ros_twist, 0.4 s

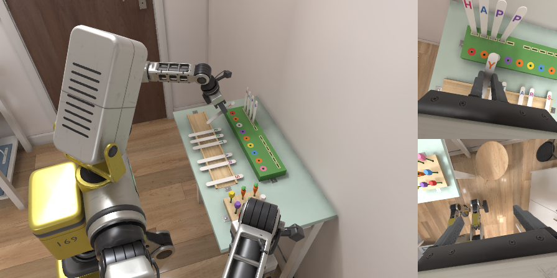R 298 -286 261, 0 0 -100, 0 -100 0, 110. L 532 375 122, 43 -3 -90, -7 -100 0, 17. Base. Camera 114 -502 947, 26 64 -72, 93 -37 1

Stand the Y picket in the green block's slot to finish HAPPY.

right_twist: {linear: {x: 0.000, y: 0.000, z: 0.000}, angular: {x: 0.00, y: 0.00, z: 0.00}}
right_gripper: {position: 0.110}
left_twist: {linear: {x: 0.128, y: -0.120, z: 0.060}, angular: {x: -0.07, y: -1.00, z: 0.01}}
left_gripper: {position: 0.000}
cmd_vel: {linear: {x: 0.000, y: 0.000}, angular: {z: 0.000}}
